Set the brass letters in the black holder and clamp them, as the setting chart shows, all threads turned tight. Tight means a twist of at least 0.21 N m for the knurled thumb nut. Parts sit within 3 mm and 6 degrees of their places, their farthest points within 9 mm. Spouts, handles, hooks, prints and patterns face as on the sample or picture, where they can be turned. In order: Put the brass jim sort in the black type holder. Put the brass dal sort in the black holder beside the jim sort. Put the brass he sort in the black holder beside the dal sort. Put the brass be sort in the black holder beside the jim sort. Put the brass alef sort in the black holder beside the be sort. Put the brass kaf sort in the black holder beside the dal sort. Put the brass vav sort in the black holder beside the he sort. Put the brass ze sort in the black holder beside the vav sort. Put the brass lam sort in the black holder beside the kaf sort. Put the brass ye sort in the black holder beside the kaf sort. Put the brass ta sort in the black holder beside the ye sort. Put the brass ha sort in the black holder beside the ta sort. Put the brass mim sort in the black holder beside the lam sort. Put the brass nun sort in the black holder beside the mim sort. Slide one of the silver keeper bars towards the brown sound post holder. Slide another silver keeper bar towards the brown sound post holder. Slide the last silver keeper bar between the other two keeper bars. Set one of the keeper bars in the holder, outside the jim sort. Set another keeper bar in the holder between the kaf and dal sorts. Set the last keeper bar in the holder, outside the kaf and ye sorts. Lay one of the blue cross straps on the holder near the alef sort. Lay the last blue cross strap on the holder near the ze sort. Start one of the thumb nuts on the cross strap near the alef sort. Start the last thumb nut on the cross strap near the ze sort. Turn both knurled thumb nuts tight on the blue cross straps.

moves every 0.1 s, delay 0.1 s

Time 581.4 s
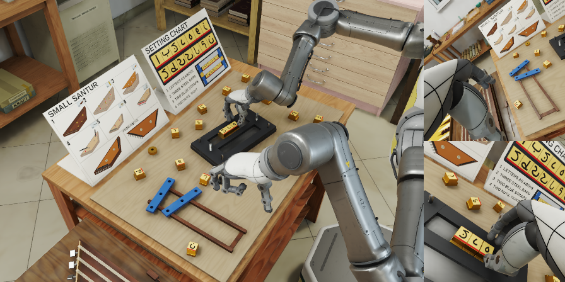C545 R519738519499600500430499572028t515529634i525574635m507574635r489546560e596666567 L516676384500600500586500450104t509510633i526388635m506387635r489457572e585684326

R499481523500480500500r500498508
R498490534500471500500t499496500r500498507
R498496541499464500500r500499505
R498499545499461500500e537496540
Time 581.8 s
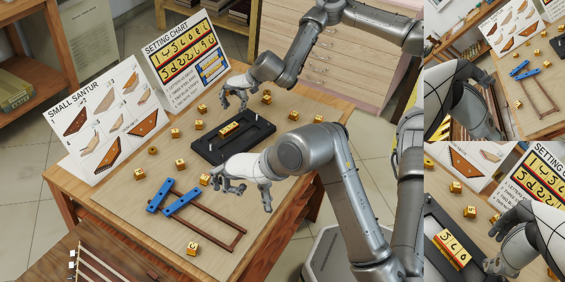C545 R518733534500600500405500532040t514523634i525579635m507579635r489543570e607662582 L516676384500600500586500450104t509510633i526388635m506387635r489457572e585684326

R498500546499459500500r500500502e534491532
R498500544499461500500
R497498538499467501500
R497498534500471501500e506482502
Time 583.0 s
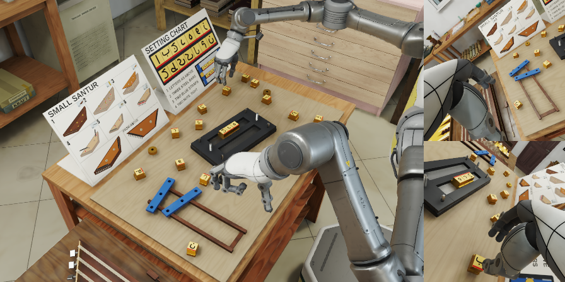C545 R514737576500600499443499418041t514523634i525579635m507579635r489543571e612676587 L516676384500600500586500450104t509510633i526388635m506387635r489457572e585684326

R502513505
R502508501501499500500
hold
hold
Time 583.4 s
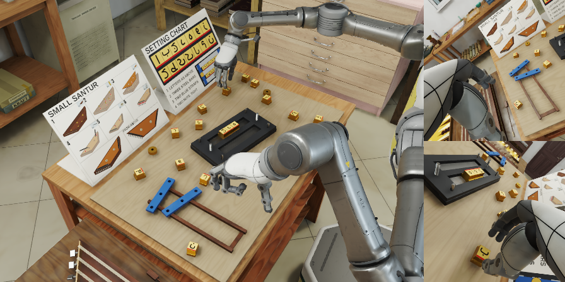C545 R514741577500600499447500415041t514523634i525579635m507579635r489543571e609679585 L516676384500600500586500450104t509510633i526388635m506387635r489457572e585684326

R501499500
hold
R502501500t500502500i500497500m500497500
R503507500t500504500i500498500m500498500
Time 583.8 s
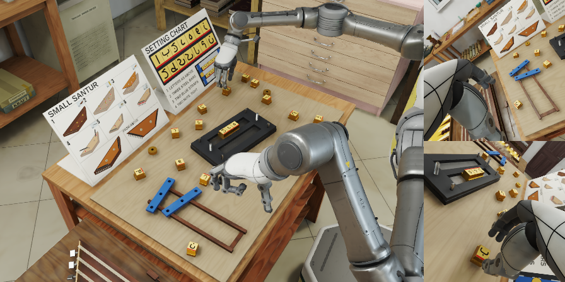C545 R514742577500600500447500415038t514523634i525578635m507578635r489543571e609679584 L516676384500600500586500450104t509510633i526388635m506387635r489457572e585684326

R503512500t500500501i500499500m500499500
R502514500t500501500i500499500m500499500
R502513500t500507499i500495499m500495499r500500499
R502511500501500501500t501503500i500498500m500498500r500500501
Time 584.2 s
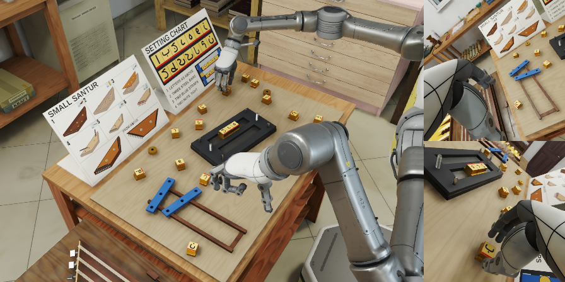C545 R514747577500600500447500416034t515526634i525576635m507576635r489543571e609682584 L516676384500600500586500450104t509510633i526388635m506387635r489457572e585684326

R502507500t501504500i500496500m500496500
Rt500503500i500497500m500496500r500500501
Ri500496500
Rt501504500i500496500m500495500
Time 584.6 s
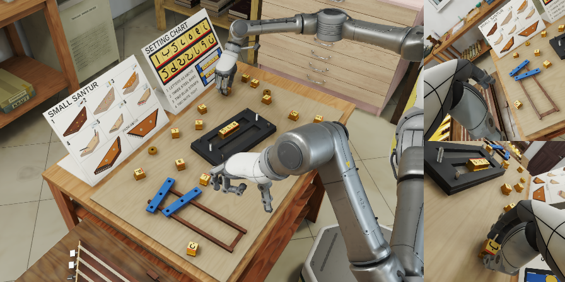C545 R514749577500600500446500416025t515530634i525571635m507571635r489543572e609683584 L516676384500600500586500450104t509510633i526388635m506387635r489457572e585684326

Rt500499500i500496500
Rt500501500i500499500m500499500
Rt501510497i499497499m500497498r500500498
Rt502520494i499494498m500494497r500500497
R502497500t502523493i499491497m500491496r500500497
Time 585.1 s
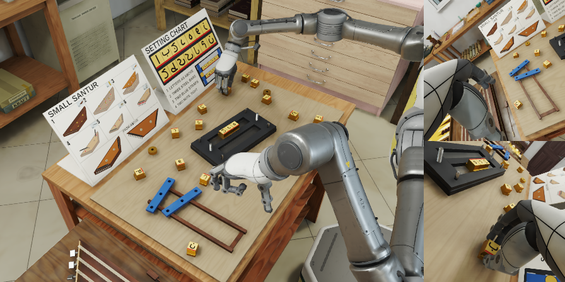C545 R514749577500600500446500416022t515531634i525570635m507569635r489543571e609683584 L516676384500600500586500450104t509510633i526388635m506387635r489457572e585684326

R502492500t502521493i499490497r500500497
R501482498500501500500t502521494i499489497m499489496r500500497
R501470494500504500500t502521494r500500497e502483506
R500463487500510500500t502521493r500500497e509475512
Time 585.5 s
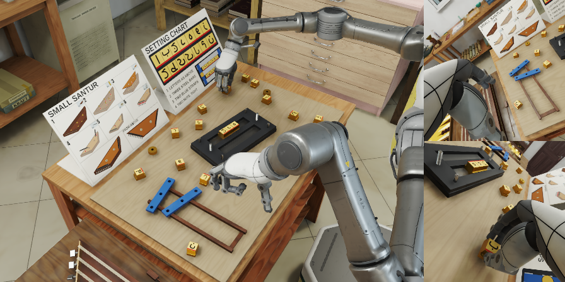C545 R514745576500600500445500416020t516533634i526569635m507569635r489543567e611679586 L516676384500600500586500450104t509510633i526388635m506387635r489457572e585684326

R498465474500520500500t502521493r500501497
R497474462500527500500t502521493r500501497
R497485458500530500500t502521493r500501497e507465505
R496494458499531501500t502521493e500464497
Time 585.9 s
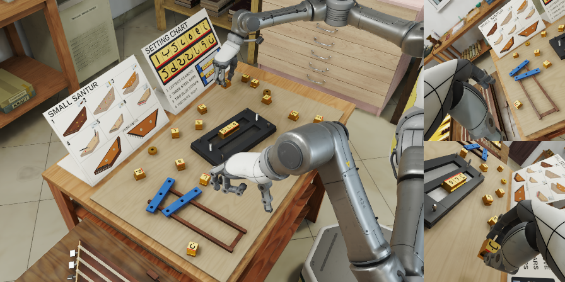C545 R513732564501600501422501437020t516533634i526569635m507569635r489544563e616665591 L516676384500600500586500450104t509510633i526388635m506387635r489457572e585684326

R496498458499530501500t502521493r500501498e493475491
R497500458500529501500t502521493e489498490
R497500457500530501500t502521493r500502499e486516489
R495499453499534501500t502521493
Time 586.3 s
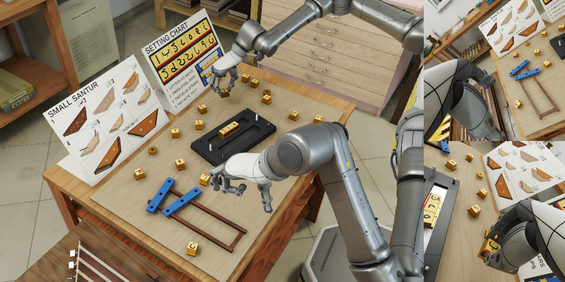C545 R511732546501600501403501478020t516533634i526569635m507569635r489546561e613662588 L516676384500600500586500450104t509510633i526388635m506387635r489457572e585684326

R493498447500539501500t502521493
R492498444500541501500t502521493
R493498443500541501500t502521493
R495500448501538500500t502521493e461504436
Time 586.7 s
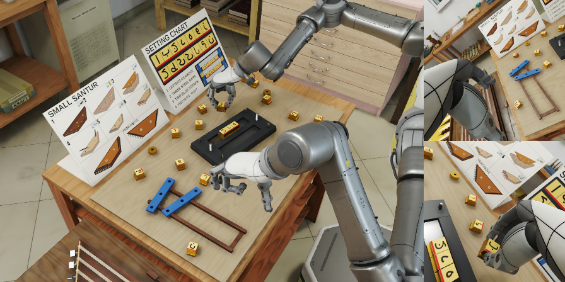C545 R507731524500600499406500534020t516533634i526569635m507569635r489547560e597667570 L516676384500600500586500450104t509510633i526388635m506387635r489457572e585684326

R496501453501534500500t501521493e467503435
R498506466501525500500t501521493e477507448
R499511480500516500500t501521493
R501512492t501521493
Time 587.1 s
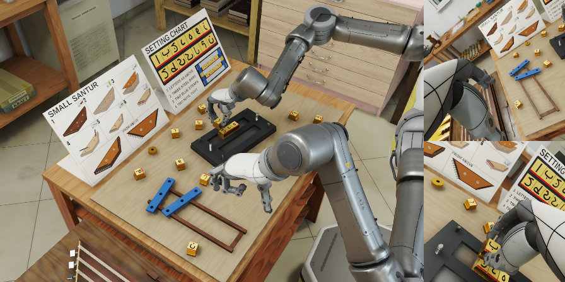C545 R505733506500600500429500571020t516533634i526569635m507569635r489547560e587669549 L516676383500600500586500450104t509510633i526388635m506387635r489457572e585684326

R502511499500502499500t501521493
Rt501521493
R501500500t501521493
Rt501521493
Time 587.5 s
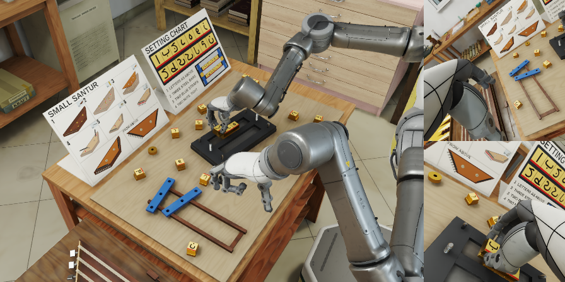C545 R505738505501600500432501573020t516533634i526569635m507569635r489547560e587671547 L516676384500600500586500450104t509510633i526388635m506387635r489457572e585684326

Rt501521493
R502498501500500501500t501521493
R502500501t501521493
R501502500t501521493
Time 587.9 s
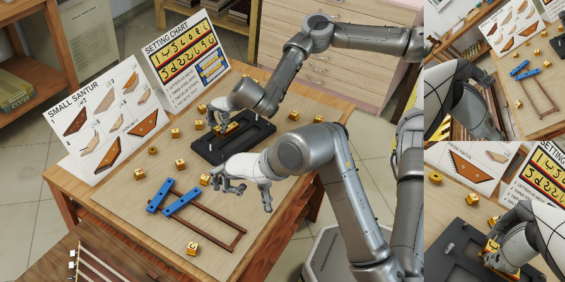C545 R505738505500600500432500573020t516533634i526569635m507569635r489547560e587671548 L516676384500600500586500450104t509510633i526388635m506387635r489457572e585684326

R501503500t501521493
R502503500t501521493
R502504501t501521493
R502504501t501521493
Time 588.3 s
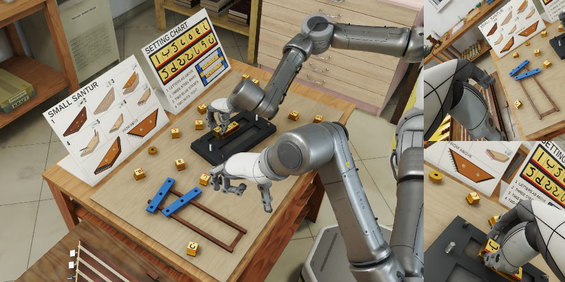C545 R505740505500600500432500573020t516533634i526569635m507569635r489547560e587673547 L516676384500600500586500450104t509510633i526388635m506387635r489457572e585684326

R502504501t501521493
R502504501500499501500t501521493
R502504501t501521493
R502504501t501521493
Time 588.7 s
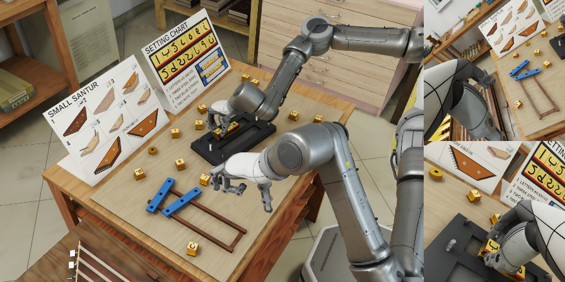C545 R505743505500600500432500573020t516533634i526569635m507569635r489547560e587674548 L516676384500600500586500450104t509510633i526388635m506387635r489457572e585684326

R502503500t501521493
R502503500t501521493
R501503500t501521493
R501503500t501521493
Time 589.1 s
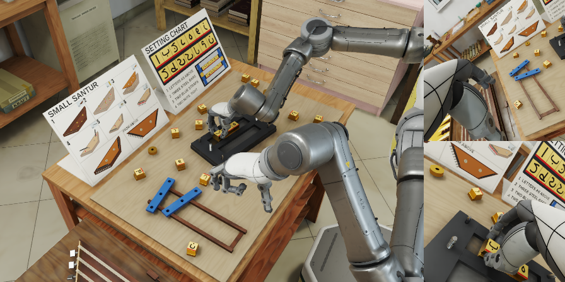C545 R505744505499600500432500573020t516533634i526569635m507569635r489547560e587676548 L516676384500600500586500450104t509510633i526388635m506387635r489457572e585684326

R502502500t501521493
Rt501521493
Rt501521493
Rt501521493
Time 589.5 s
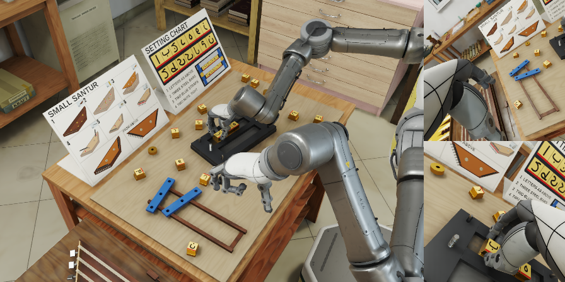C545 R505746505499600500432500573020t516533634i526569635m507569635r489547560e587676548 L516676384500600500586500450104t509510633i526388635m506387635r489457572e585684326

R501499501t501518494i498490497m500491496
Rt500507498i499496499m500496499
R502498500t500499500i500501500m499500500
R502497500m500501500
R501496500i500501500m500501500
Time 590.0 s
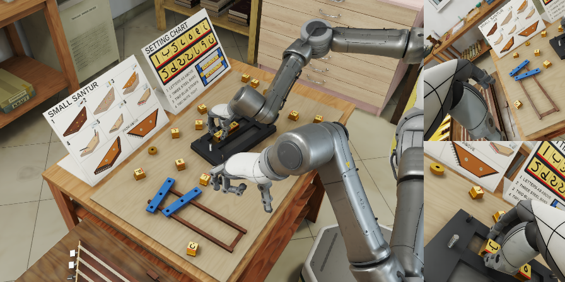C545 R505745505499600500432500573024t515530634i526571635m506570635r489547560e587676548 L516676384500600500586500450104t509510633i526388635m506387635r489457572e585684326

R501492501t500500499i500501500m500501500e497494496
R502486501501500500500
R503478503501499499500t499496500i500504500m500504500
R504472506500497499500t499492501i500507500m500507500r500498505
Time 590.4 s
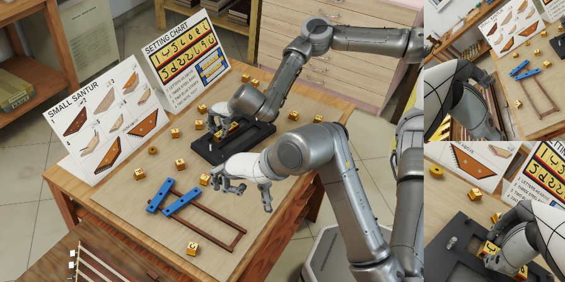C545 R505740505500600501431499573026t515530633i526572635m507572635r489547560e587672548 L516676384500600500586500450104t509510633i526388635m506387635r489457572e585684326

R508477515500491500500i500507500m500507500r500497507
R513486526500485500500r500497507e516488539
R518494539499478500500r500499506e526490553
R522498547499473500500t500499500e535493561
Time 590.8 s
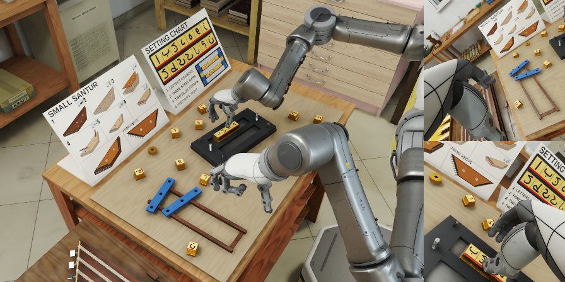C545 R509733513500600501420499560040t514523634i526579636m507579635r489544568e594666564 L516676384500600500586500450104t509510633i526388635m506387635r489457572e585684326

R525500551500470500500e542496561
R526499552500469500500r500500501e546496556
R526500553499468499500e550496552
R525499554499468499500e549490543
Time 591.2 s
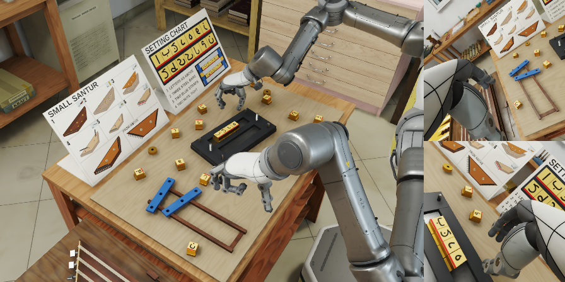C545 R519733535499600501402499520040t514523634i526579636m507579635r489544571e614664590 L516676384500600500586500450104t509510633i526388635m506387635r489457572e585684326

R526501554499469499500e546485534
R526501553499469499500e541479525
R523498551499470500500
R521499548500473500500
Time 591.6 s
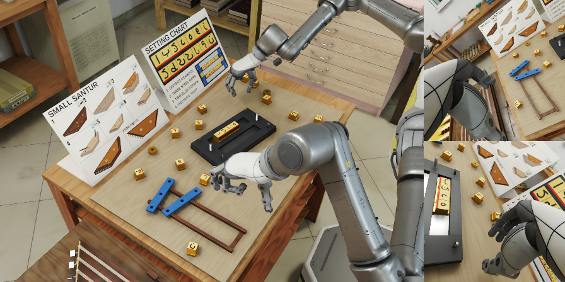C545 R529734557500600501404501473040t514522634i526579636m507579635r489544571e632656601 L516676384500600500586500450104t509510633i526388635m506387635r489457572e585684326

R521498547500473500500e521506512
R523499549500471500500e520527514
R523501548499472500500e513529510
R521503542499475499500
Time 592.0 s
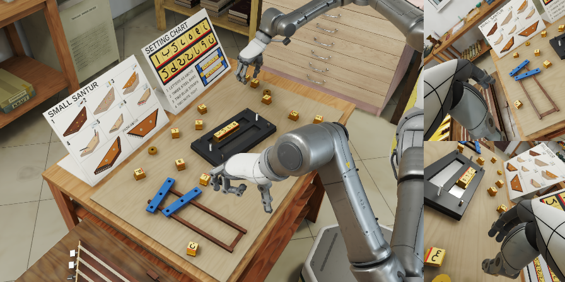C545 R538733578499600501423500436041t514522634i526579636m507579635r489544571e642662606 L516676384500600500586500450104t509510633i526388635m506387635r489457572e585684326

R516507531499480499500
R510514518500487499500
R506517509500494499500
R503513504
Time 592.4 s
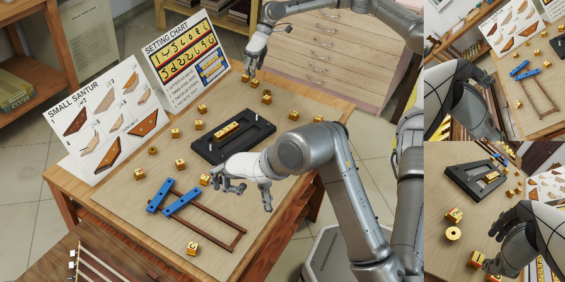C545 R544739590499600500441500419041t514522634i526579636m507579635r489544571e641669607 L516676384500600500586500450104t509510633i526388635m506387635r489457572e585684326

R502509501
R501503500500500500500
hold
hold
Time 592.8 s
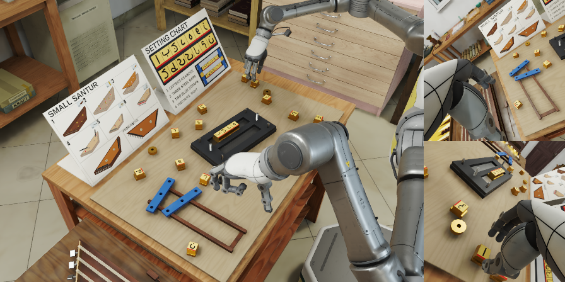C545 R544741590500600500442500419041t514522634i526579636m507579635r489544571e641671607 L516676384500600500586500450104t509510633i526388635m506387635r489457572e585684326

R501505500t500502500i500498500m500498500
R502511500t500503500
R502515500t501511498i499495499m500495499r500500499
R502515500t500503500i500497500m500497500r500500501e496505498
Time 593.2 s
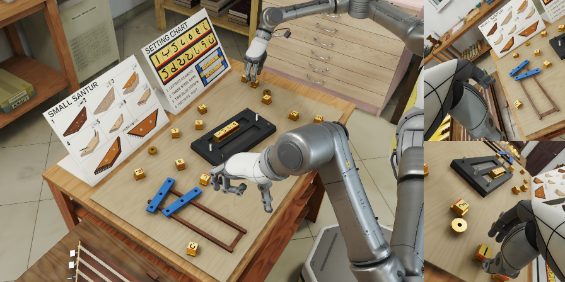C545 R544744590500600500442500419037t514525634i526577635m506577635r489544571e641673607 L516676384500600500586500450104t509510633i526388635m506387635r489457572e585684326

R501511500t500503500i500495500m500496500e496504498
R501507500t500502500i500499500m500498500r499500500
Rt500499500m500499500r500499500
Rt500502500i500497500m500497500r500499500
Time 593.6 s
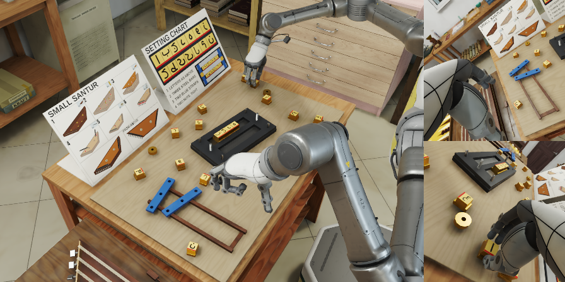C545 R544749590500600500442500419027t515530634i525573635m506573635r489544571e640675606 L516676384500600500586500450104t509510633i526388635m506387635r489457572e585684326

Rt500503500m500495500r501500500
Ri500496500r500501500
Rt500501500i500495500m501500500
Rt500503499i500499499m500498499
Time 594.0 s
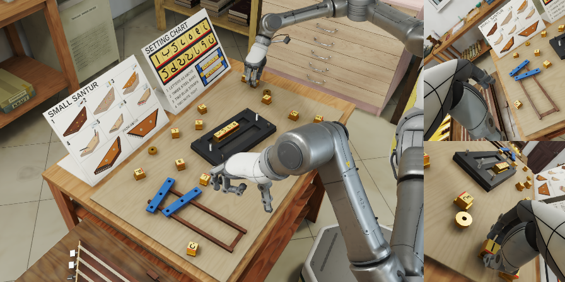C545 R544749590500600500442500419024t515530634i526570635m507570636r489544571e640674606 L516676384500600500586500450104t509510633i526388635m506387635r489457572e585684326

Rt501512497i499496499m500494498r500500498
Rt502520494i499492497m499490496r500500497
Rt502522493i499490497m499489496r500500497
Rt502522493i499489497r500500497
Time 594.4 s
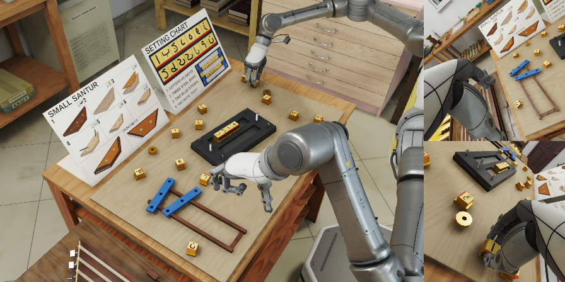C545 R544749590500600500442500419021t516532634i526569635m506569635r489544569e640674606 L516676384500600500586500450104t509510633i526388635m506387635r489457572e585684326

R501494500t502521493m500489496r500500497
R501486499t502521493i498490497r500500497
R500474497500502500500t502521493r500501497
R498464492500504500500t502521493r500501497
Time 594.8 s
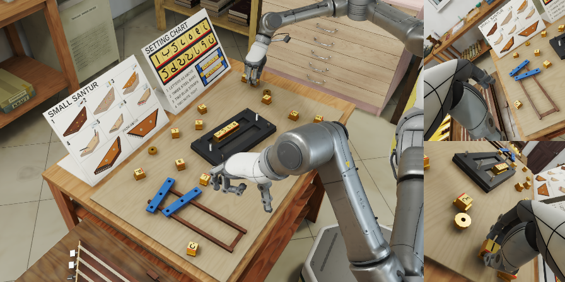C545 R544746590500600500441500419020t516532634i525569635m507569635r489544565e641672607 L516676384500600500586500450104t509510633i526388635m506387635r489457572e585684326

R492464482500510500500t502521493r500501497e500475499
R486470470500517500500t502521493r500501497e496473497
R480482459501524500500t502521493e489472493
R477492452500528500500t502521493r500501498e482471488
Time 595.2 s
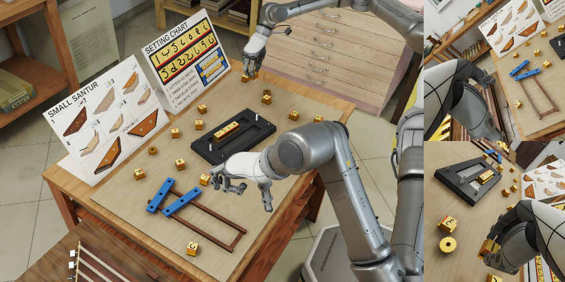C545 R539732580501600501427501432020t516532634i525569635m507569635r489545561e640660605 L516676384500600500586500450104t509510633i526388635m506387635r489457572e585684326

R477497449500528501500t502521493r500501499e475476484
R478499450500527501500t502521493e473496485
R478499449499528501500t502521493e471516486
R476500447499530502500t502521493e463523480
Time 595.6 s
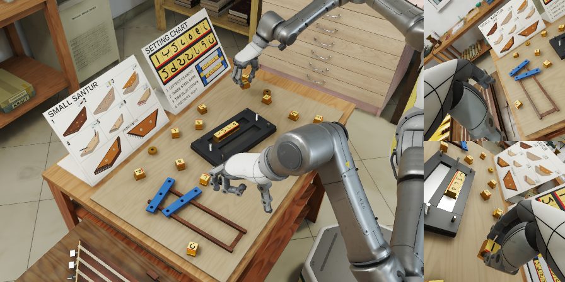C545 R529731559502600501405502467020t516532634i525569635m507569635r489546560e629656599 L516676383500600500586500450104t509510633i526388635m506387635r489457572e585684326

R474499446500531502500t502521493
R473499445501531501500t502521493
R473499444501531501500t501521493i499490497
R474499444501532501500t501521493e449509445
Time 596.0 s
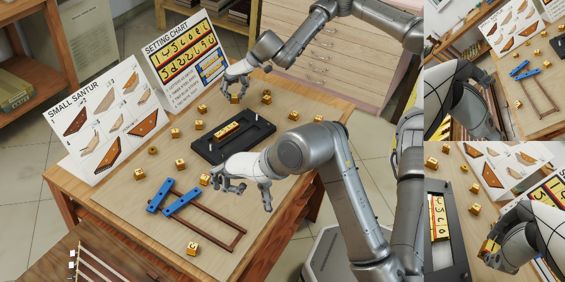C545 R517731535501600500401501513020t516532634i525569635m507569635r489546560e609664584 L516676384500600500586500450104t509510633i526388635m506387635r489457572e585684326

R475498446500532501500t501521493e451506437
R475498447501531501500t501521493e455505429
R477499451501528500500t501521493e462506427
R481501457501524500500t501521493
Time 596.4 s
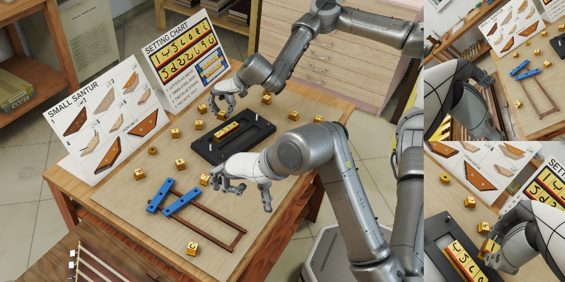C545 R505731512501600500417501555020t516532634i526569635m507569635r489546560e590666556 L516676384500600500586500450104t509510633i526388635m506387635r489457572e585684326

R487505469501518501500t501521493
R494511482501511501500t501521493
R498513493t501521493
R500510498500501500500t501521493
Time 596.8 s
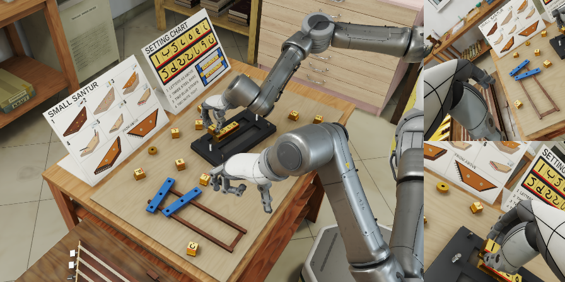C545 R500735501501600500432500573020t516532634i526569635m507569635r489546560e585670541 L516676384500600500586500450104t509510633i526388635m506387635r489457572e585684326

R501505500t501521493
R502501500t501521493
R502499500500500501500t501521493
Rt501521493
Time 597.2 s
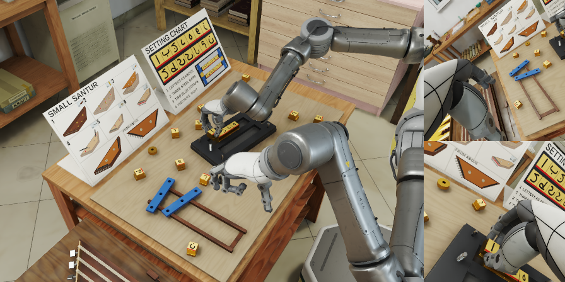C545 R500738500501600500432500573020t516532634i526569635m507569635r489546560e585671540 L516676384500600500586500450104t509510633i526388635m506387635r489457572e585684326

Rt501521493
R502500501t501521493
R502501501t501521493
R502503500t501521493
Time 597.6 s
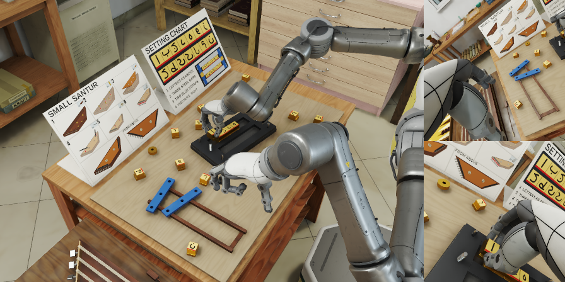C545 R500738500500600500432500573020t516532634i526569635m507569635r489546560e585672540 L516676384500600500586500450104t509510633i526388635m506387635r489457572e585684326

R502504500t501521493
R502504501t501521493
R502503501t501521493
R502504501t501521493
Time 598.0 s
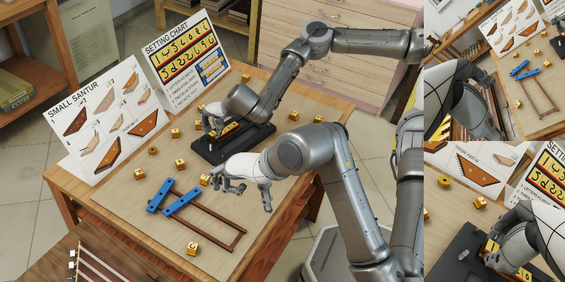C545 R500740501500600500432500573020t516532634i526569635m507569635r489546560e585673540 L516676384500600500586500450104t509510633i526388635m506387635r489457572e585684326

R503504501t501521493
R502503501t501521493
R502503501t501521493
R502504500t501521493
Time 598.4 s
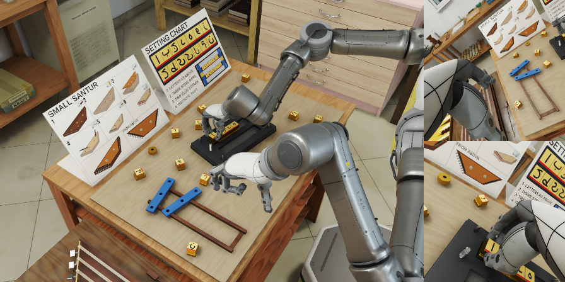C545 R500743501500600500432500573020t516532634i526569635m507569635r489546560e585675541 L516676384500600500586500450104t509510633i526388635m506387635r489457572e585684326

R502504500t501521493
R502503500t501521493e500502497
R501503501t501521493e500502497
R501502501t501521493e500502497
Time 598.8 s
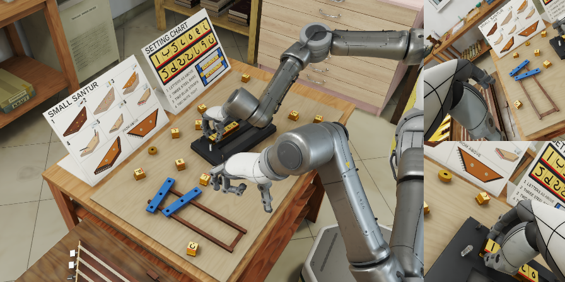C545 R500745501500600500432500573020t516532634i526569635m507569635r489546560e585676540 L516676384500600500586500450104t509510633i526388635m506387635r489457572e585684326

R502500500t501521493e500502497
Rt501521493e500501497
Rt501521493
Rt501520494i499491498
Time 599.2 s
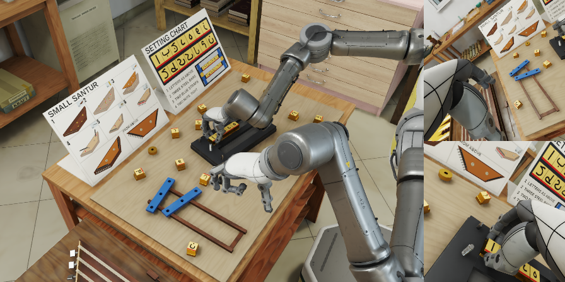C545 R500745501500600500432500573020t516532634i526569635m507569635r489546560e585676540 L516676384500600500586500450104t509510633i526388635m506387635r489457572e585684326

Rt501510497i499496499m499495498
Rt500499500i499500500m500499500
R501498501i500501500m500501500
R501497501
R502493500499500500500t500500499i500501500m500501500
R502487500t500501500i500500499m500499500
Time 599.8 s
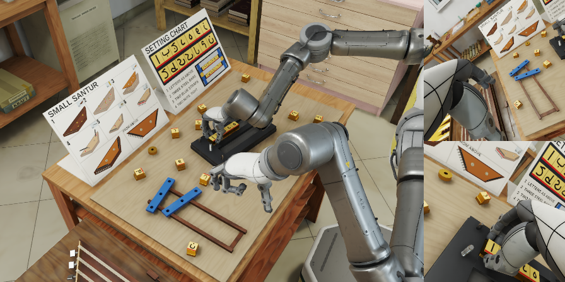C545 R500744501500600500432500573025t515530634i526571635m507571636r489546560e585675540 L516676384500600500586500450104t509510633i526388635m506387635r489457572e585684326

R502480503500499500500t500498500i500503500m500503500
R504473506500497500500t499493500i500507500m500507500r500499504
R507475516500492500500t499492500i500508500m500508499r500497507e506482524
R511484530500485500500i500505500m500506500r500497507e514485542
